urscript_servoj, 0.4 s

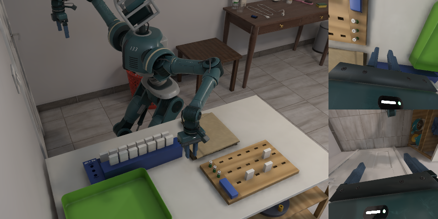R joints -16 135 41 95 -44 101 -148, 381 -293 417, 0 0 -100, 0 100 0, 110. L joints 50 118 -67 87 -76 75 51, 210 693 168, 3 10 -99, 98 -19 1, 25. Torso joints 344. Base. Camera 842 1407 1141, -45 -65 -61, -83 56 0
servoj([-0.2738, 2.3598, 0.7196, 1.6573, -0.7761, 1.7549, -2.5751]) # right
rq_move(0) # right
servoj([0.8764, 2.0563, -1.1631, 1.5119, -1.3246, 1.3021, 0.8889]) # left
rq_move(197) # left
set_torso([0.344])
set_base([0.000, 0.000, 0.0000])

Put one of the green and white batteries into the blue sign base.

servoj([-0.2736, 2.3609, 0.7200, 1.6559, -0.7756, 1.7560, -2.5753]) # right
servoj([0.9027, 2.0863, -1.2947, 1.3783, -1.2809, 1.2648, 0.9935]) # left
